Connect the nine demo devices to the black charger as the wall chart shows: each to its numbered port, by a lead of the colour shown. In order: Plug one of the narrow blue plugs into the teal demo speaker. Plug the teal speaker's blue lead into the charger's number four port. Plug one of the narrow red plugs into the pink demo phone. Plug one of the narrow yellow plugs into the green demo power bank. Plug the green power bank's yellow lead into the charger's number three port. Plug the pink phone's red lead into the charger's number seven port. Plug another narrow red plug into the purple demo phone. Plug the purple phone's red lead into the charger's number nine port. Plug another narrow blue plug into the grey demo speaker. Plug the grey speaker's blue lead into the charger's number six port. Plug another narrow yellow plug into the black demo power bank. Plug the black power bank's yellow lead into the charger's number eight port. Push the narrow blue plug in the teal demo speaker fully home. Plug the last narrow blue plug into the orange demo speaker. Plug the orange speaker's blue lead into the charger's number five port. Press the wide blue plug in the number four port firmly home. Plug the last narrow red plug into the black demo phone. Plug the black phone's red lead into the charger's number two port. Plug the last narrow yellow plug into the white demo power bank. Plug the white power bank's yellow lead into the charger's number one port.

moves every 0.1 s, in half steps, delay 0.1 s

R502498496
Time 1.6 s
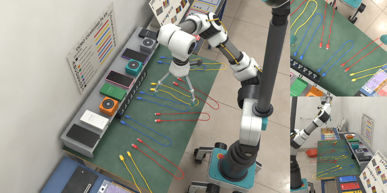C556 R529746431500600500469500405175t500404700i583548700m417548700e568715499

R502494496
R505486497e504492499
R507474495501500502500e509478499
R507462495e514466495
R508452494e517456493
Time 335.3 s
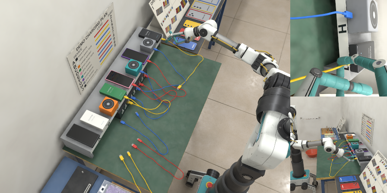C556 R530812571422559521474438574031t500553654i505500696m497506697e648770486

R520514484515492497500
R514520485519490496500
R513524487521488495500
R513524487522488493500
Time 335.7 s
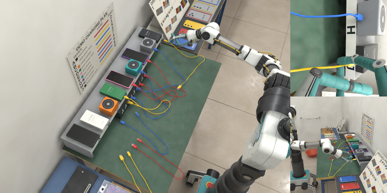C556 R533816569422558522468432566031t500553654i505500696m497506697e652771484

R513524487522488493500
R511526485522488493500
R510526486521488495500
R511526488521488495500
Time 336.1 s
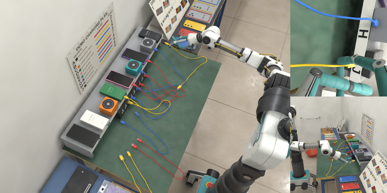C556 R535821568423559524461426555031t500553654i505500696m497506697e655772483

R511526488521488495500
R513528487521488495500
R513530484520490494500
R513532484520490494500
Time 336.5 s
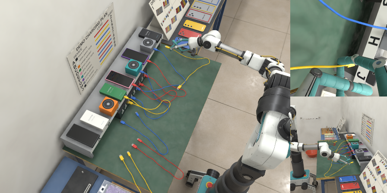C556 R537826566423558526455422542031t500553654i505500696m497506697e657773481

R513530484520490494500
R513532484521488495500
R513532484521488495500
R513534484518490495500
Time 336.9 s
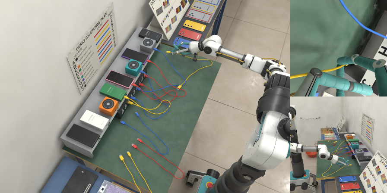C556 R539832564423558528450419529031t500553654i505500696m497506697e659775478

R513534484518492495500
R510532486512494497500
R508528490
R504518495
